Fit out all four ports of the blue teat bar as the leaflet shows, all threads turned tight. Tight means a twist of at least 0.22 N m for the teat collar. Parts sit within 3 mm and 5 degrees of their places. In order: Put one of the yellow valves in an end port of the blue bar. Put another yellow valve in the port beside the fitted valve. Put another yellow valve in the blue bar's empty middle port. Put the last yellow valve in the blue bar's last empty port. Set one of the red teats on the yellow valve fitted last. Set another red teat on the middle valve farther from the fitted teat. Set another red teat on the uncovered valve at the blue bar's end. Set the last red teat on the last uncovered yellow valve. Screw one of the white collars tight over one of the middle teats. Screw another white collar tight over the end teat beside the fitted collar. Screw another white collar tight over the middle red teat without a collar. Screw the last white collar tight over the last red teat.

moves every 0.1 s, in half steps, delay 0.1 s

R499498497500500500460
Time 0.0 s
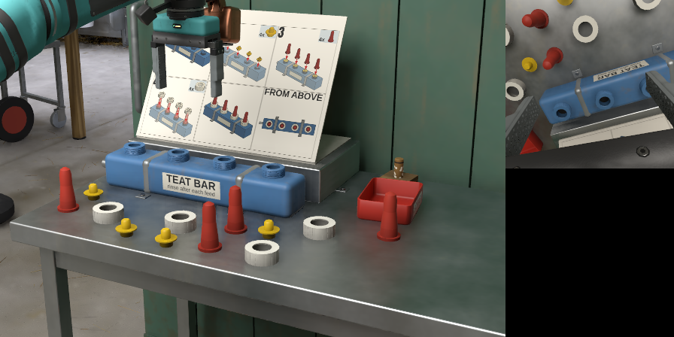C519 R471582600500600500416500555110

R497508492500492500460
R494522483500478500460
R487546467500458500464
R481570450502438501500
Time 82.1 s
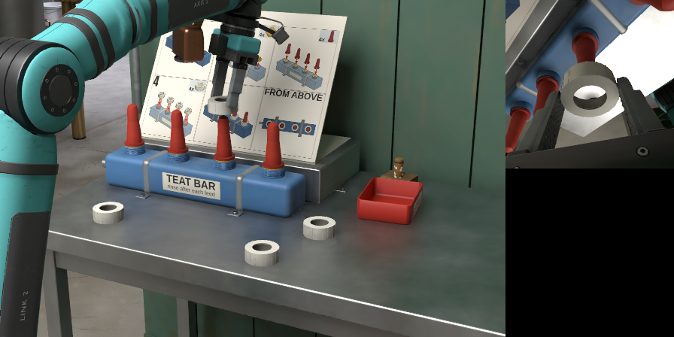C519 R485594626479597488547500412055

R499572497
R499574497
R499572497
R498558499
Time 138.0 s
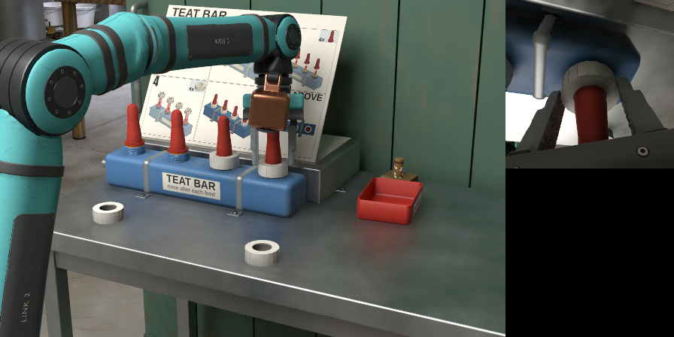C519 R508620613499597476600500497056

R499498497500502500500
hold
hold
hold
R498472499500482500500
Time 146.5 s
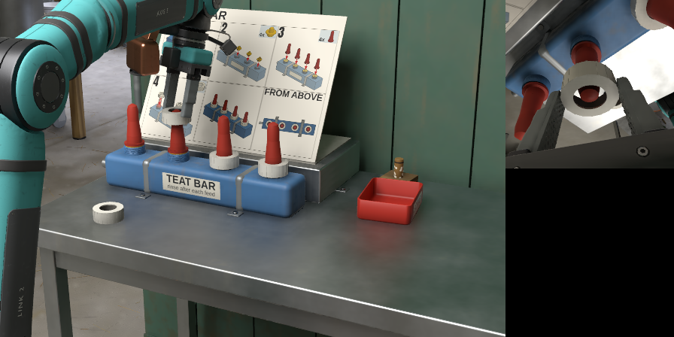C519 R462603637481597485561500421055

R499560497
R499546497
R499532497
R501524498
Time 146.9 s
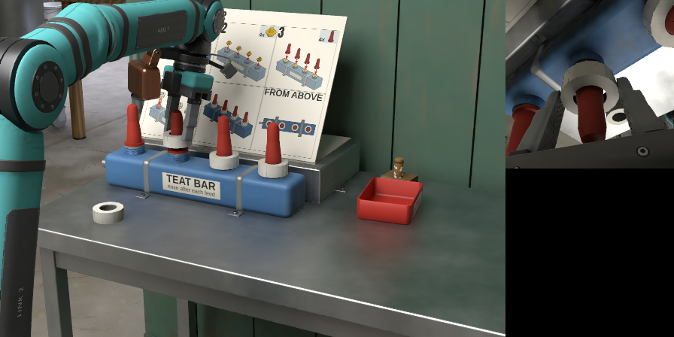C519 R462614637481597485561500421055

R501516498
R501514498
R499510497
R499506497
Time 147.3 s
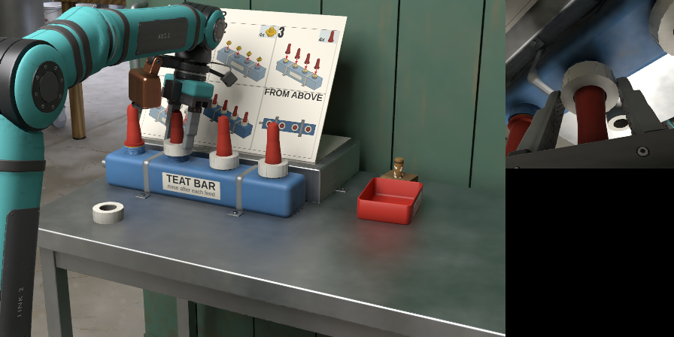C519 R462618638481597485561500421055

hold
R501504496
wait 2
R500504496500548500500
R500504496500594500500
R501504496500628500500
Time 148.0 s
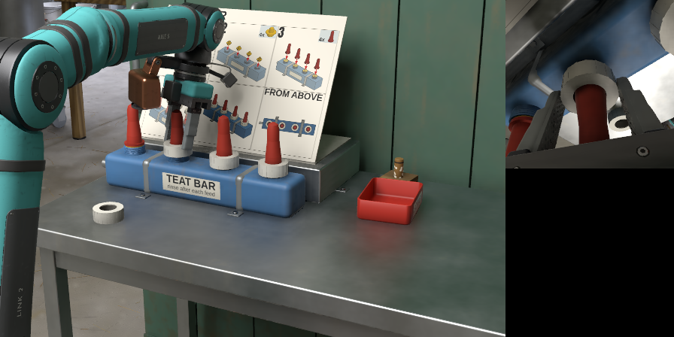C519 R462618638480597486556500417055

R501504496500636500500
R501504496500638500500
R501504496500638500500
R501504496498634499500
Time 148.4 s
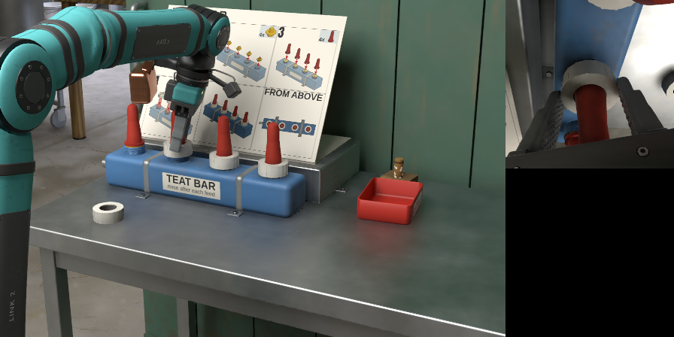C519 R462618638476597505479500402055

R500504496498630499500
R500504496498624499500
R500504496497622501500
R500504496499620502500
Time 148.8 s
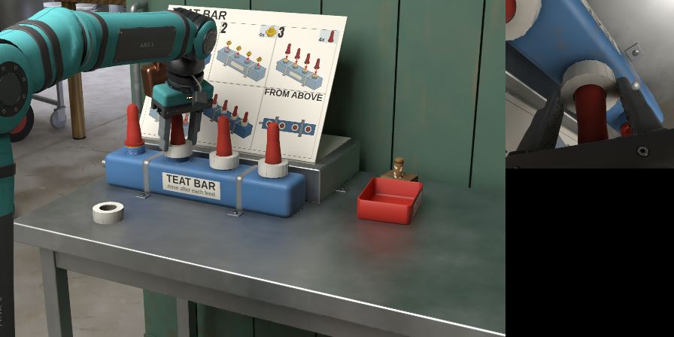C519 R462618638487597521415501447055

R500504496499618502500
R500504496499616502500
R500504496499614502500
R500504496499614502500
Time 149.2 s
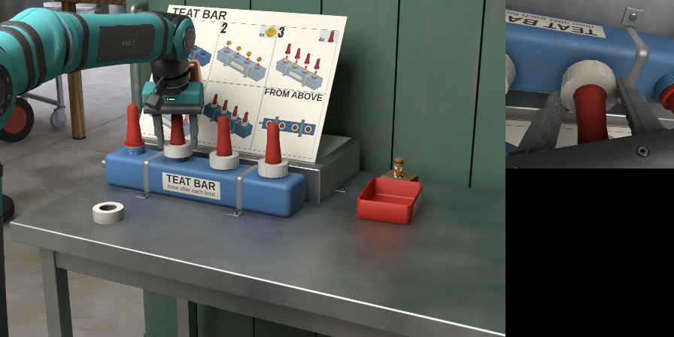C519 R462618638504597524401500516055

R500504496499616502500
R500504496499616502500
R500504496499616502500
R500504496499620502500
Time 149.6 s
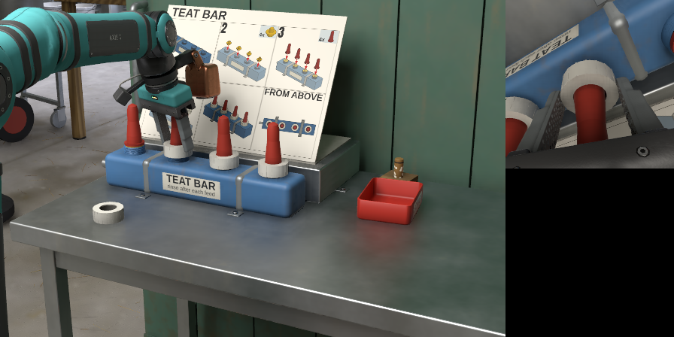C519 R462618638519597516435500576055

R500504496500624500500
R500504496500628500500
R500504496500630500500
R500504496502634501500
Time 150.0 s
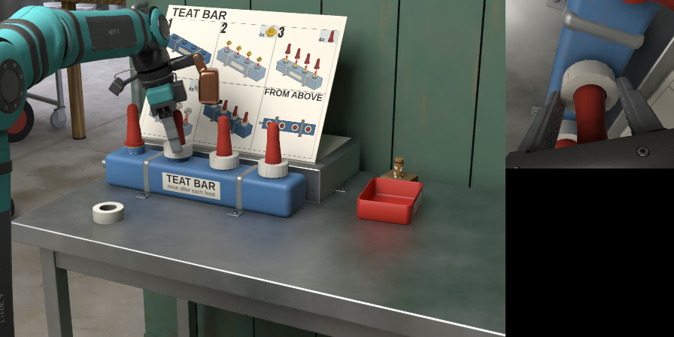C519 R462618638524597499504500600055

R500504496500636500500
R500504496500638500500
R500504496500638500500
R500504496500638500500
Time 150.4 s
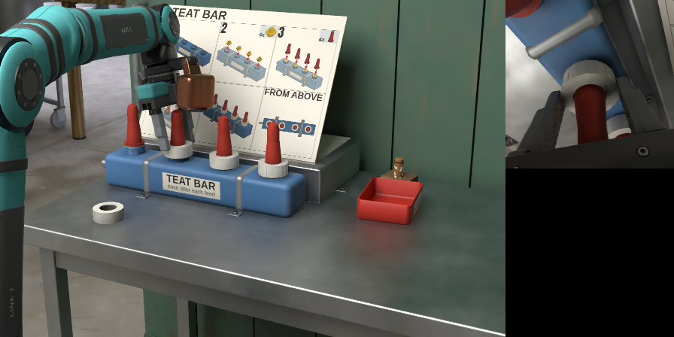C519 R462618638516597482576500565055

R500504496500630500500
R500504496500592500500
hold
hold
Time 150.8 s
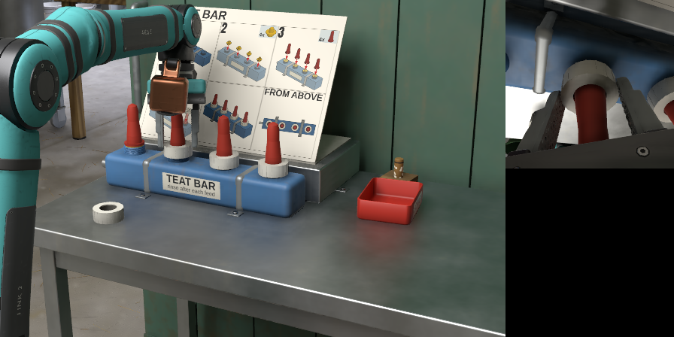C519 R462618638499597476600500495055

R499504497500504500500
hold
hold
R501502498500452500512
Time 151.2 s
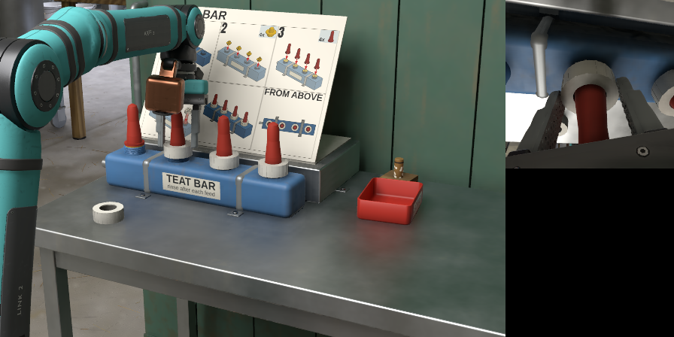C519 R462618638497597476599500489055

R501500498500402500500
R501500498500364500500
R499494497501356498500
R499494497501358498500
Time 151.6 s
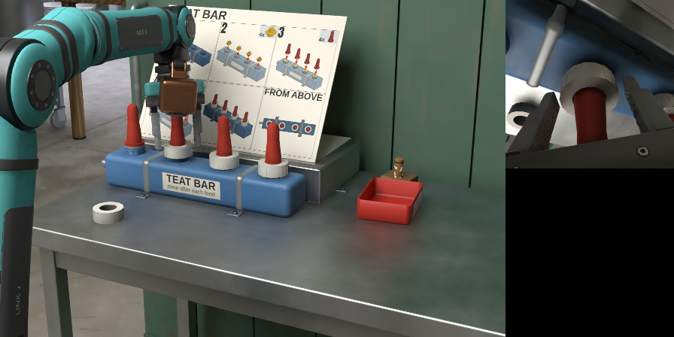C519 R462619638508597477594501534067

R499494497501360498500
R501496498501362498500
R501496496500366500500
R501496498502370501500
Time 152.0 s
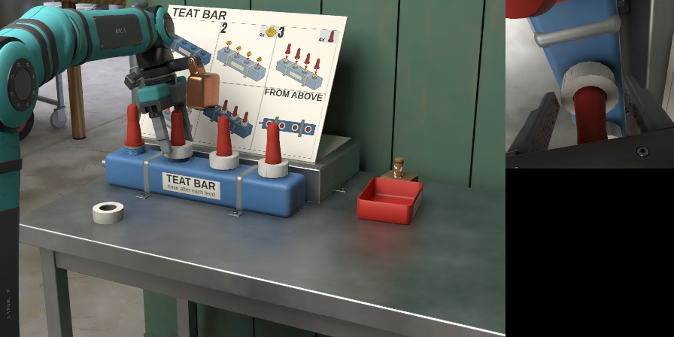C519 R462619638523597491534501594067

R501496498502376501500
R501496498503378499500
R501496498503382499500
R499496497502384501500
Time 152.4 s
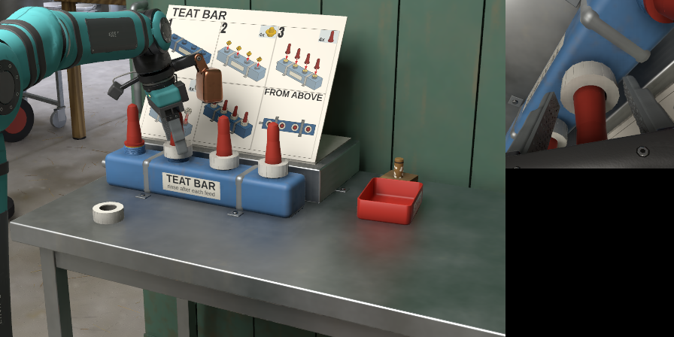C519 R462619638522597509458501591067

R499496497502384501500
R501498498502384501500
R501498498502384501500
R501496498502384501500
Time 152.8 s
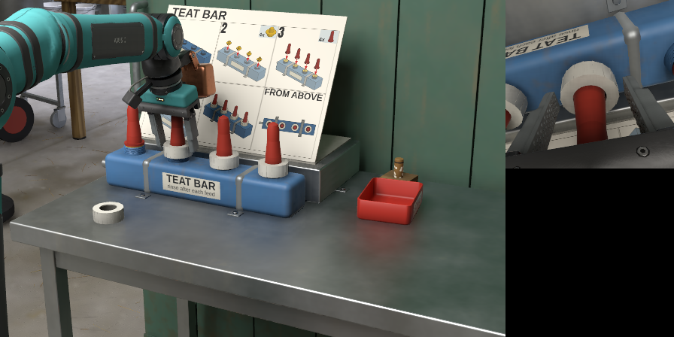C519 R462619638510597522409500541067

R499496497500384500500
R499498497500382500500
R499498497500382500500
R501498498502378501500
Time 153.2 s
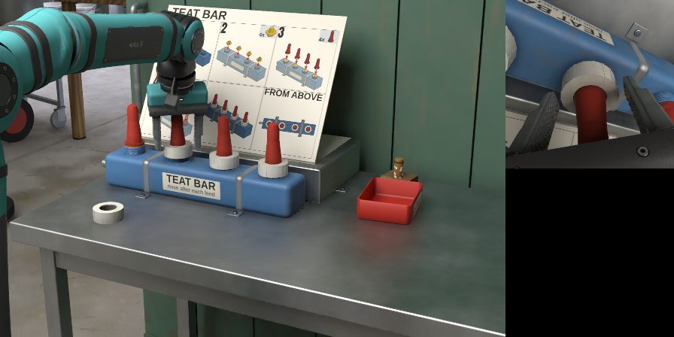C519 R462619638493597523404500471067

R499498497502374501500
R501498498500370500500
R501498498498366499500
R498498499497364501500
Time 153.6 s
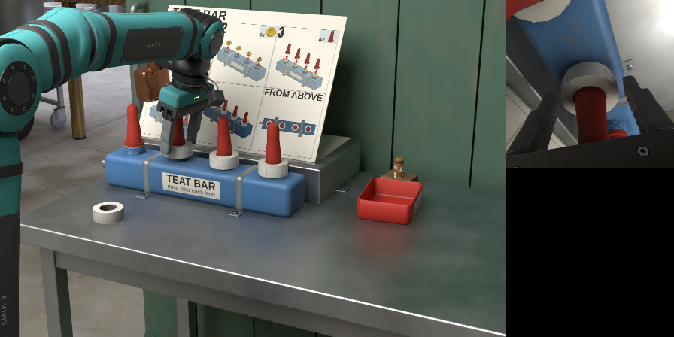C519 R462619638479597512451501413067

R499498497497360501500
R499498497499358502500
R499498497500356500500
R498498499500366500477
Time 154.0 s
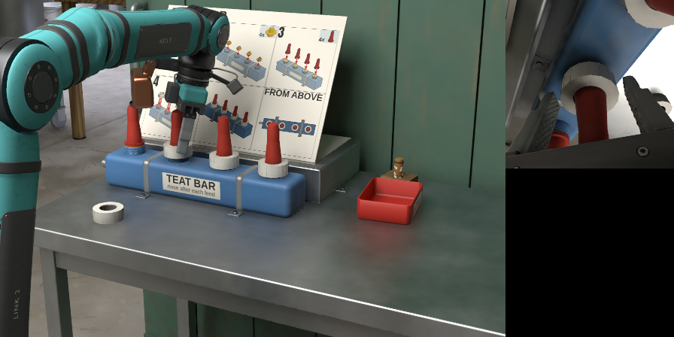C519 R462619638477597492534500406067

R498498499498408499500
R501496498498466499500
R501498498498542499500
R501498498501600498500
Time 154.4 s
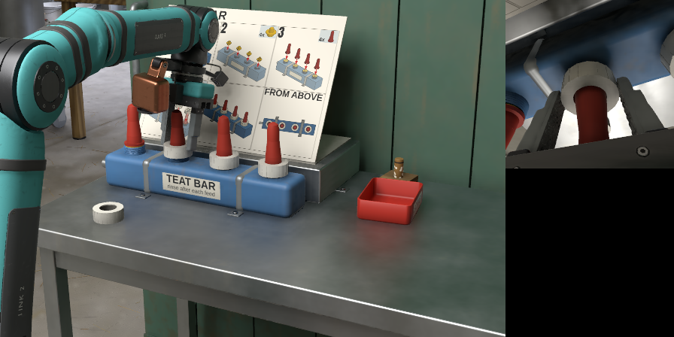C519 R462619638485597480581500442055

R501498498500634500500
R501498496498644499500
R501498498498642499500
R501498498498640499500
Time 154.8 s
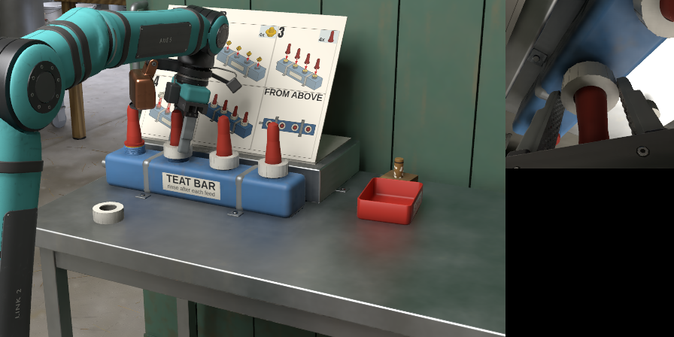C519 R462619638476597494526500403055

R501498498498638499500
R501498498500636500500
R501498498499630502500
R499498497499626502500
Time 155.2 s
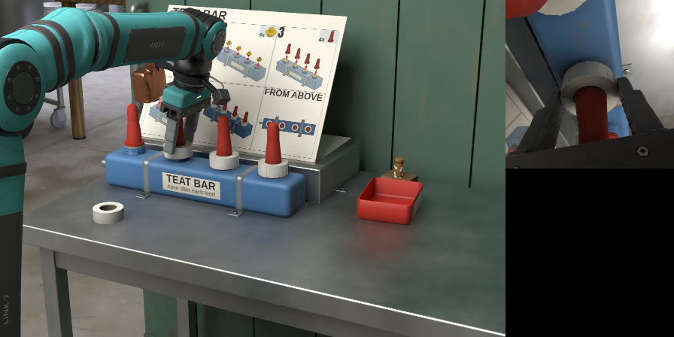C519 R462619638480597514445500417055

R499498497499622502500
R499498497499618502500
R499498497499616502500
R501498498499614502500
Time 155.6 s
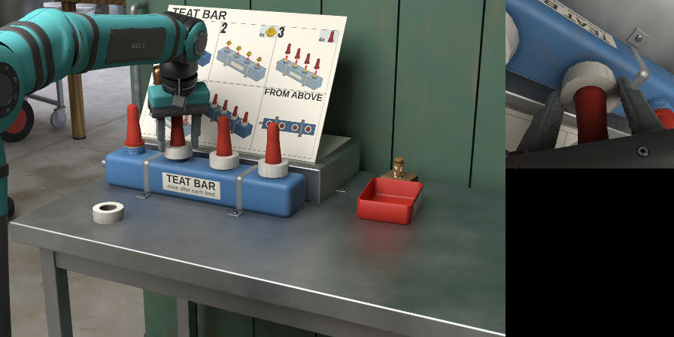C519 R462619638495597524402500478055

R501498498500614500500
R501498498502612501500
R501498498502614501500
R501498498502614501500
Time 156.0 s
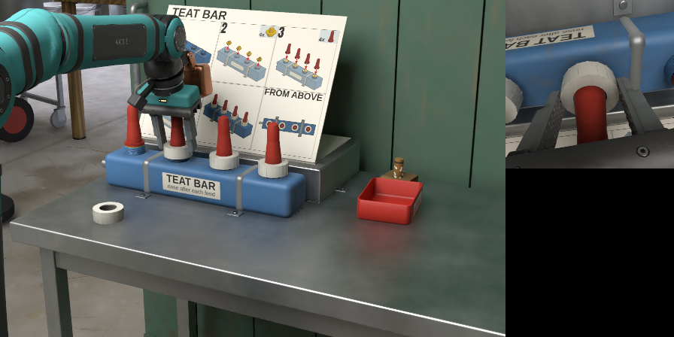C519 R462619638511597521411501546055

R501498498502618501500
R501498498502618501500
R501498498502622501500
R501498498502626501500
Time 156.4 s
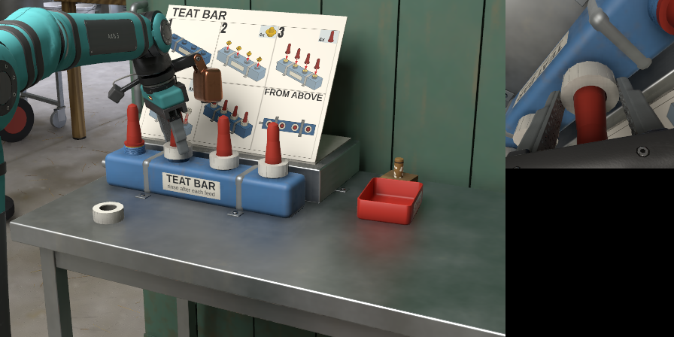C519 R462619638522597508463500593055

R501498498502630501500
R501498496501634498500
R501498496501636498500
R501498496501640498500
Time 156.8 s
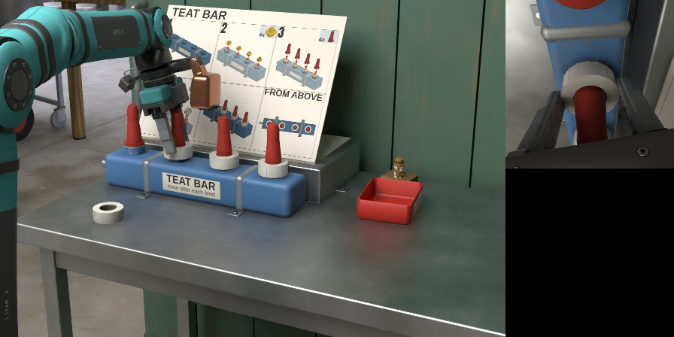C519 R462619638522597490540500592055

R501498496500644500500
R501498496500646500500
R501498496501634498500
R501496496501590498500
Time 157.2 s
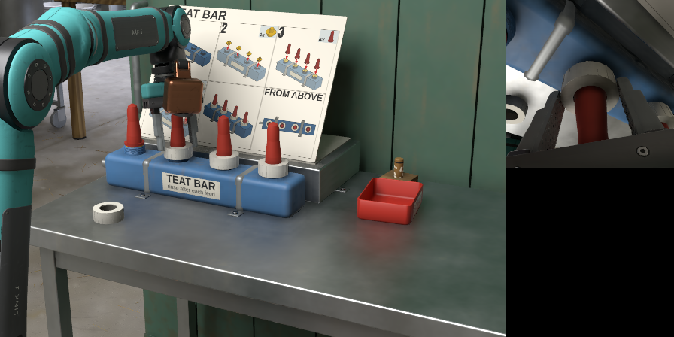C519 R462619638506597477596500528055

R501496496500544500500
hold
hold
hold
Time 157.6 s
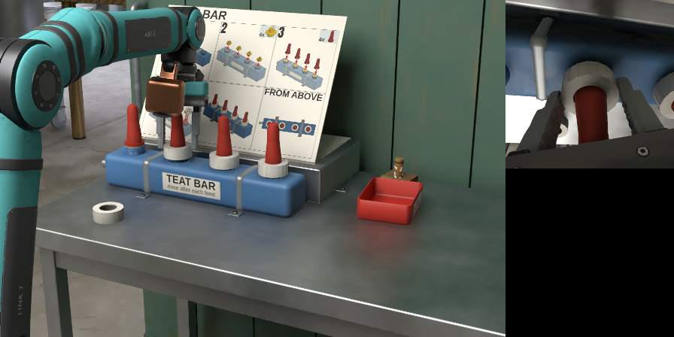C519 R462619638497597476599500488055

R501496498501450498512
R501496498501400498500
R501496498501364498500
R499498497500358500500
